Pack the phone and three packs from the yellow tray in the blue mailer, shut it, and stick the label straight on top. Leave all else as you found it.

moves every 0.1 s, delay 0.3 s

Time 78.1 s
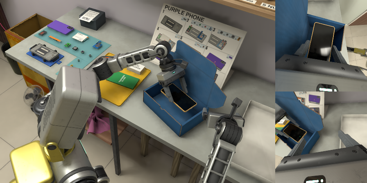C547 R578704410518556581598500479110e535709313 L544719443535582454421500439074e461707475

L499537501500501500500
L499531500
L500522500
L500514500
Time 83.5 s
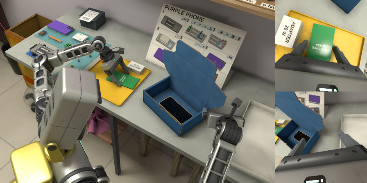C547 R578704410518556581598500479110e535710313 L483742493551582475455500410088e387719495

hold
L500500500500500500497
hold
L500500500500500500497
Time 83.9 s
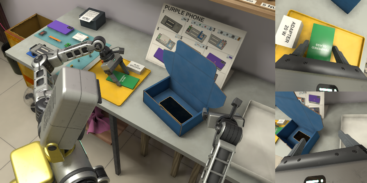C547 R578704410518556581598500479110e535710313 L483742493551582474455500410082e387719495

hold
hold
L500500500500500500496
L500500500500500500509
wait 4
L500487500
L502472499e509494503
L508462494
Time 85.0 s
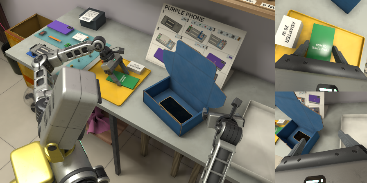C547 R578704410518556581598500479110e535710313 L483742493551582474455500410078e387719495

L515460488
L524466481500503500500
L531474476500506500500
L537485472500507500500
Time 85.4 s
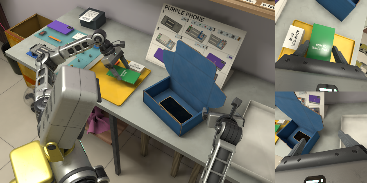C547 R578704410518556581598500479110e535709313 L486727491551582474455500410078e395716496

L539493470500508500500
L539496469500509499500e541494497
L539496469500509499500e540492494
L539495469500509499500
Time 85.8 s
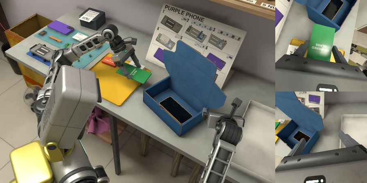C547 R578704410518556581598500479110e535709313 L501720479548582469446500416078e415714497

L539496469500509500500
L539495469500509500500
L539496469500509500500
L539496469500509499500
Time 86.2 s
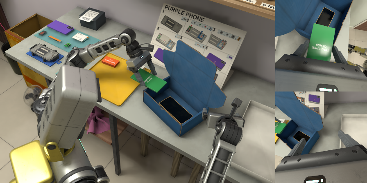C547 R578704410518556581598500479110e535709313 L518718465543582463435500424078e433711493

L538496469500508499500
L537497471500508499500
L534500474500508500500
L522507483500505500500
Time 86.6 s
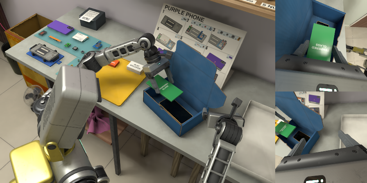C547 R578704410518556581598500479110e535709313 L534716451538582457426500433078e452707483

L510512492
L502509499500500499500
hold
L500500500
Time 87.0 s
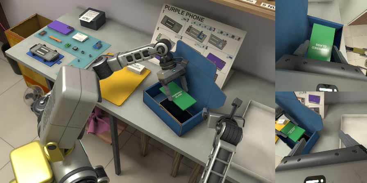C547 R578704410518556581598500479110e535709313 L544719443534582455421500439078e461706474

hold
L500503500
L499513500
L499526501
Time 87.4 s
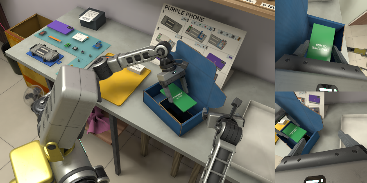C547 R578704410518556581598500479110e535709313 L545719443535582455420500439078e461706475

L499534501
L499535500500501500500
L500528500
L500520500
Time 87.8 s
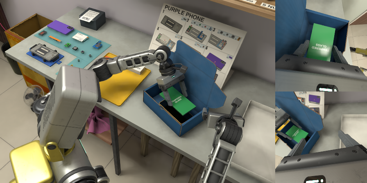C547 R578704410517556581598500479110e535709313 L544729443535582455421500439078e459712477

L500513500
L500509501
L500504500
hold
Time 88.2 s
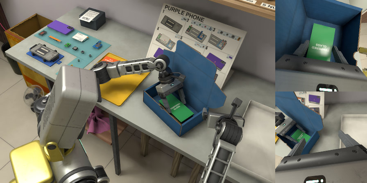C547 R578704410518556581598500479110e535709313 L544739443535582454420500440078e458717479

L500500500
hold
L500500500500500500511
hold
hold
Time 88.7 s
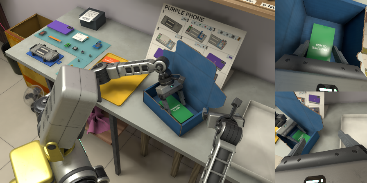C547 R578704410518556581598500479110e535709313 L544740443535582454420500440078e458718479

hold
L500497500
L499483500
L499467499
L498456499
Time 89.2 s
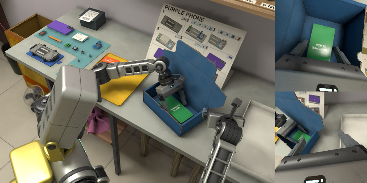C547 R578704410518556581598500479110e535709313 L544740443535582454420500440089e458718479

L496454501
L488460510500498500500
L478470521500496501500
L469484531500495501500
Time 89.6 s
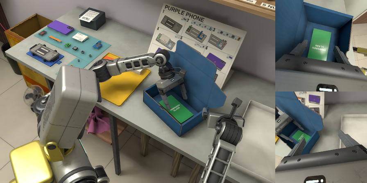C547 R578704410518556581598500479110e535709313 L544725443535582454420500440089e460709476

L464495536500494500500
L462502538500494500500
L462502538501494501500
L462502537501494502500
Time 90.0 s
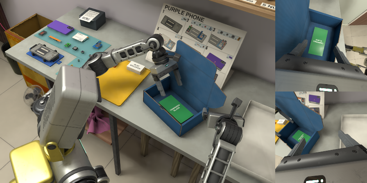C547 R578704410517556581598500479110e535709313 L533714453537582457424500435089e449707485

L463502537500494501500
L463502538500494501500
L462501538501494501500
L462501537501495501500
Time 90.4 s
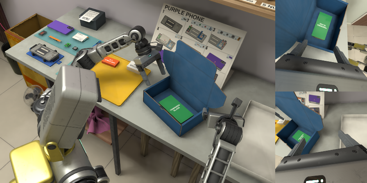C547 R578704410517556581598500479110e535709313 L517715470540583461430500428089e433710493

L463502538500494501500
L463502538500494501500
L462502537501494501500
L462502537501494501500
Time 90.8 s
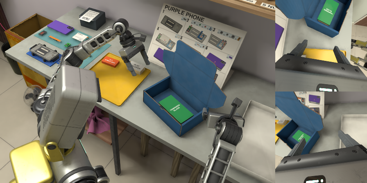C547 R578704410517556581598500479110e535709313 L501716487543583465437500422089e417712497

L463502538500494501500
L463504538500494501500
L465507536501495501500
L468513533501496501500
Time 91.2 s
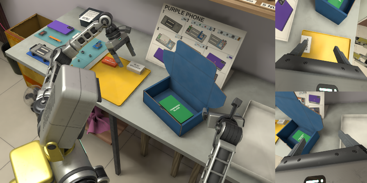C547 R578704410517556581598500479110e535709313 L485716503545584470444500417089e405712497

L472519529501496500500
L476525525
L480527521500499500500
L486524515500499501500
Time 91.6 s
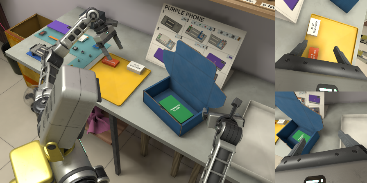C547 R578704410517556581598500479110e535709313 L469722520547585474451500413089e395714496

L491517510
L496509505
hold
hold
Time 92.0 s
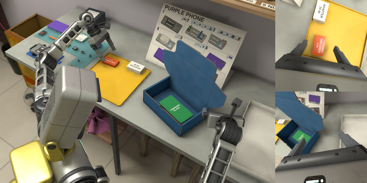C547 R578704410518556581598500479110e535709313 L463731526547585475452500412089e390716495

hold
L500500499500500500469
hold
L500500500
hold
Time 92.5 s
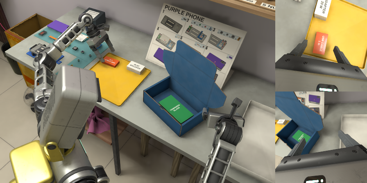C547 R578704410518556581598500479110e535709313 L462733527546585475453500412089e389716495

L503503499
L508509497
L510514497
L506514498
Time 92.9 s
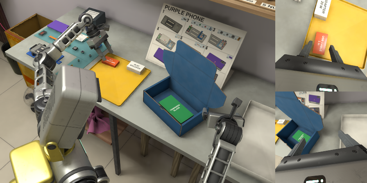C547 R578704410518556581598500479110e535709313 L462733527547585475453500412058e389716495

L502512500
L500509500
L500506500
hold
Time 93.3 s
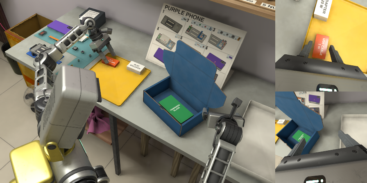C547 R578704410518556581598500479110e535709313 L465738526546585475453500412058e389717495

hold
hold
L500500500500500500497
hold
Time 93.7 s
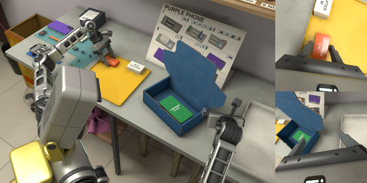C547 R578704410518556581598500479110e535709313 L465740526546585475453500412058e388717495

L500500500500500500497
hold
L500500500500500500497
hold
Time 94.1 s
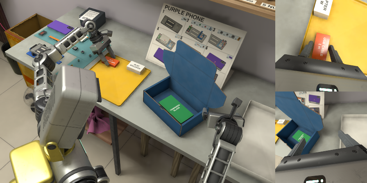C547 R578704410518556581598500479110e535709313 L465740526546585475453500412052e388717495

L500500500500500500497
hold
hold
hold
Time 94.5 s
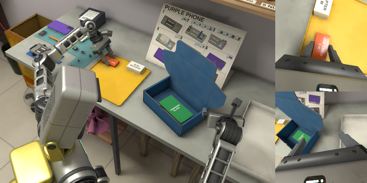C547 R578704410518556581598500479110e535709313 L465740526546585475453500412047e388717495

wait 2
L501485499
L504469496
L512460488
Re500500501 L521460479500501500500e520490504
L529468470500502500500
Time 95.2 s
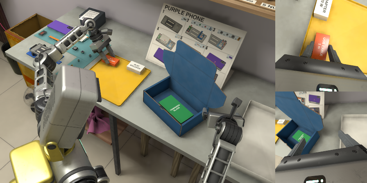C547 R578704410518556581598500479110e535709313 L466734525547585475453500412047e391716496

L533478465500503500500
L537488462500505500500
L538494461500506500500
L539497460500506500500
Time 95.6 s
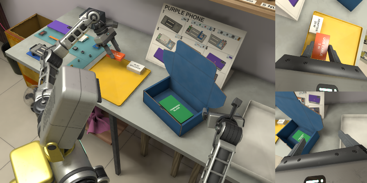C547 R578704410518556581598500479110e535709313 L477720513546585474450500413047e400713497

L538498460499506499500
L538497460499506499500
L538497460500505500500
L539497460500505500500
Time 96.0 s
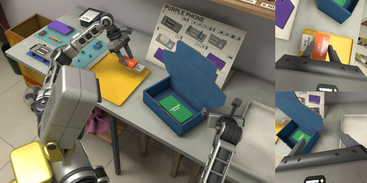C547 R578704410518556581598500479110e535709313 L495718494543585469442500419047e412712497

L538497460500506500500e535492492
L538497460500506500500
L538496460500506499500
L538497460500506499500
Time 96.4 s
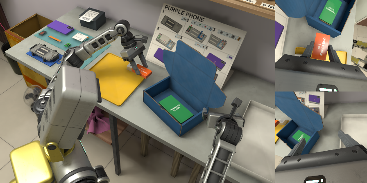C547 R578704410518556581598500479110e535709313 L510717478540585466436500423047e428710495

L538497461500505500500
L538497460500505500500
L538497460500506499500
L538497460500506499500
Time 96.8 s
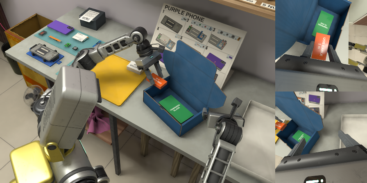C547 R578704410518556581598500479110e535709313 L526716461537585463430500429047e445707487

L538497461500505500500
L538498461500505500500
L535500464500505499500
L524507475500504499500
